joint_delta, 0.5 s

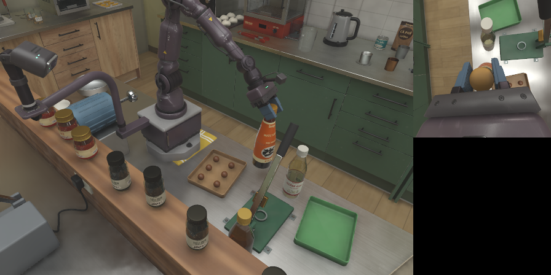R joints -7 4 14 128 -55 12 65, 390 120 295, 66 8 -75, 12 -99 0, 37. Camera 782 -612 832, -54 56 -63, 72 69 1

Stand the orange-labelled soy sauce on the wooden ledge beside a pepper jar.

R536452521484716529275490
